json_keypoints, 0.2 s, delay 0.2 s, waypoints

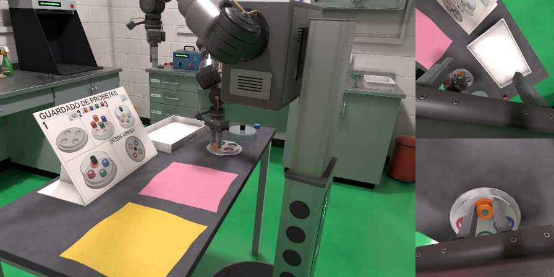R 301 -131 37, 0 0 -100, 91 -42 0, 28. L 541 -37 362, 1 0 -100, 68 -73 1, 110. Base. Camera -271 959 532, 46 -81 -36, -87 -50 3
{"right": {"points": [301.1, -131.4, 157.5, 279.2, -121.3, 37.5, 323.2, -141.5, 37.5]}, "left": {"points": [539.8, -36.5, 482.2, 585.4, -84.1, 362.7, 496.7, 10.9, 361.7]}, "base": [0.0, 0.0, 0.000]}

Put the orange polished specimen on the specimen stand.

{"right": {"points": [301.5, -132.4, 157.6, 270.9, -117.7, 37.8, 331.4, -145.3, 37.4]}, "left": {"points": [539.0, -36.1, 482.2, 584.6, -83.7, 362.7, 495.9, 11.3, 361.7]}, "base": [-0.1, 0.0, 0.000]}
